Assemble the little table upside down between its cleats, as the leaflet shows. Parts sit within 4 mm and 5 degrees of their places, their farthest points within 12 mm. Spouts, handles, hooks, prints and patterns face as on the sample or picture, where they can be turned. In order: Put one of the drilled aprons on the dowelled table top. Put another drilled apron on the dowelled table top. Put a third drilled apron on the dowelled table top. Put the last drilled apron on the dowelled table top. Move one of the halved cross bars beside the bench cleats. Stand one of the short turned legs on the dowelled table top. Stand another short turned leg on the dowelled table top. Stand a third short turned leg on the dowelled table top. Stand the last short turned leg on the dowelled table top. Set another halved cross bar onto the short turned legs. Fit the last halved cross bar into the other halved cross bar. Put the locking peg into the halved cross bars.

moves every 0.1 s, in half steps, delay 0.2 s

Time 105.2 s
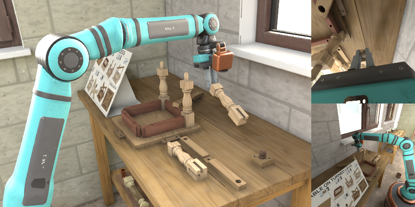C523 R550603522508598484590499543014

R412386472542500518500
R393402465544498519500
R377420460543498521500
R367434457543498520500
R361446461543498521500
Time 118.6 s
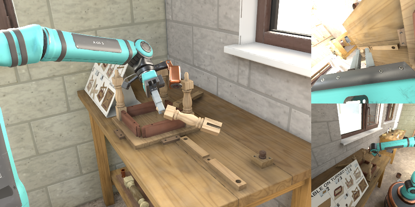C523 R500606475531570436490569571014

R467462486480464532500
R464462488480464533500
R464464490481464533500
R466464494481464533500
R467462496480464533500
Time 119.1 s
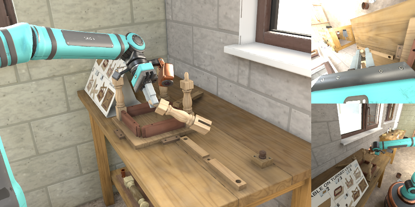C523 R494600473532569435459572556014

R466460500481464532500
R468460505481464534500
R471460510482464534500
R474460514481464533500
R476460519482464534500
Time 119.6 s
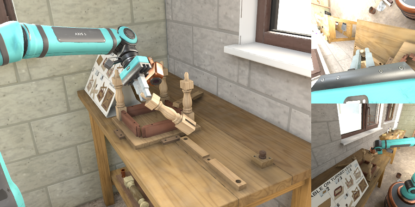C523 R488593473532568434432565533014

R478462522480464534500
R480462526480466534500
R483464530480466534500
R486464532482466534500
R488466533482466535500
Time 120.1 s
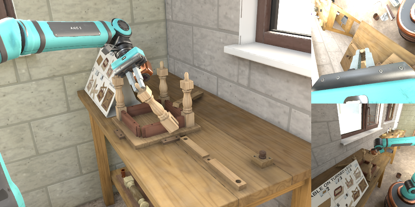C523 R484587477532567433415551510014

R490466534482464534500
R490468535482464535500
R490468535482466534500
R488472536482466535500
R487476538482466533500
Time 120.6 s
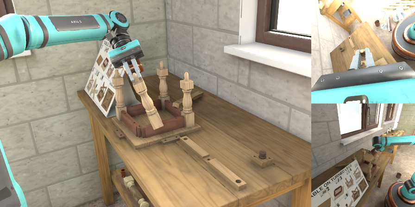C523 R482580484532566433406527481014

R488490534483470531500
R491502527487476525500
R494516517492484516500
R496524509
R497520501498496504500
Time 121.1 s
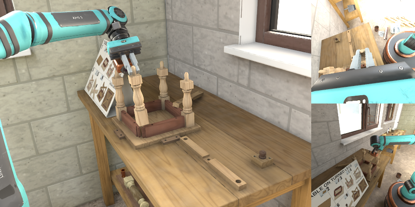C523 R480577491532566432408505462014

R498512499
hold
hold
hold
hold
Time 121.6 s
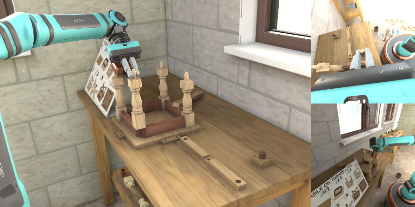C523 R480581492532566432409501458014

R500500496
R498502495
R498506495
R498506495
R500504500
R501502503
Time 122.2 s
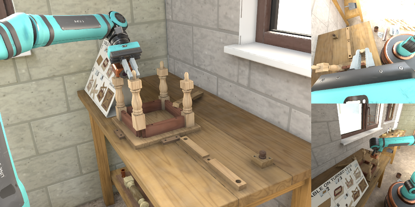C523 R480582492532566432409501458014

R502500505
R502500505
R500502500
R498506495
hold
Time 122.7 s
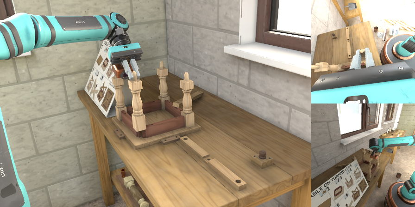C523 R480583493532565431409500458014

R496504494
hold
hold
R499502497
hold
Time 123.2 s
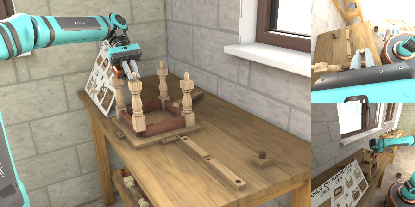C523 R480583492532565432409501458014

R501504498
R501512498501498503500
R501524498
R501540498
R501552498500498500500
R501556498
R499554497
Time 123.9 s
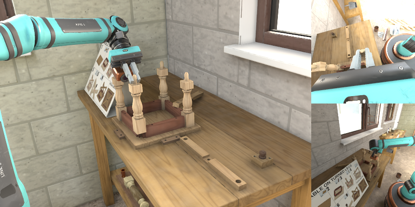C523 R480586492532566432410500457014

R499548497
R499542497
R499530497502500501500
hold
hold
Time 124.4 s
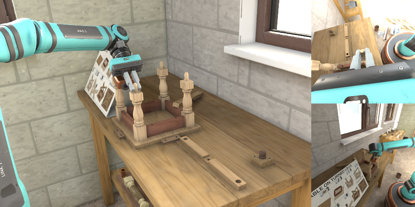C523 R480593492533565432410500457014

hold
R500516496
R500504496504500502515
R500500496
hold
R497496496502500501500
R497496496
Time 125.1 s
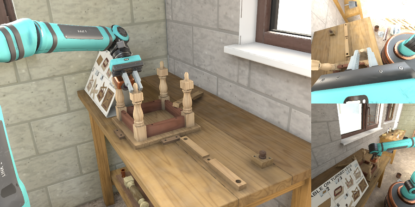C523 R480594492533565432410500457029

hold
hold
R499468497
R502436496502500501500
R513410491513500506500
R529404481523500511519
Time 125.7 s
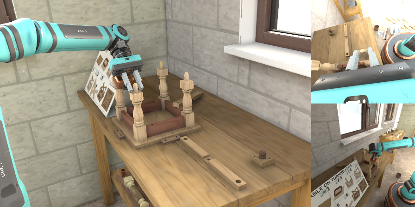C523 R480593492533566432410500457029

R557422465536500517500
R583448451543500521500
R602474440547500522500
R611488435550500521500
R613496434550498521500
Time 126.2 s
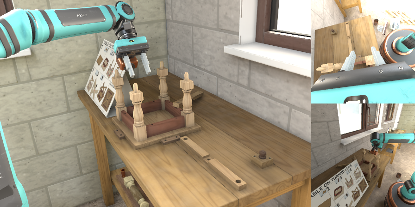C523 R487578489527578443410499457048

R613502434550498521500
R611514436550498522500
R608528437549500522500
R601548443549500522500
R592568449549500522500
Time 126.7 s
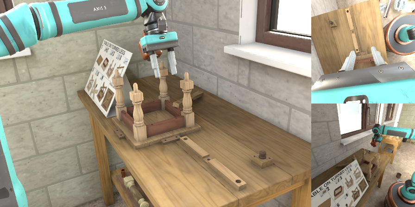C523 R511578476511596475410499456048

R578588458549500522500
R564604465549500522500
R550616476549500522500
R537624483549500522500
R528628489549500522500
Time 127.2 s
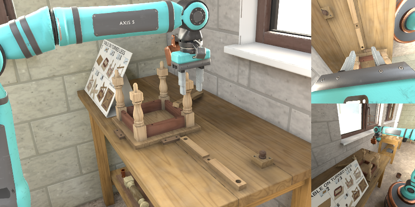C523 R526591468497600504410499456048

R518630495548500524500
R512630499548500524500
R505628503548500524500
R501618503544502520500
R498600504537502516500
